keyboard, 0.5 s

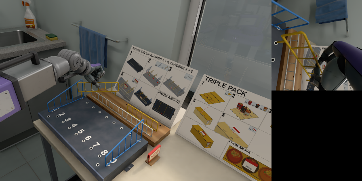R -125 462 771, 57 82 8, -12 -1 99, 0, tips 18 40 104, 20 54 103, 7 33 70, -8 29 64, -17 31 57. Base. Camera 1474, 4 53 85, 100 -8 0

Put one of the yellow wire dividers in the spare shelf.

> a36 f11 s31 q20
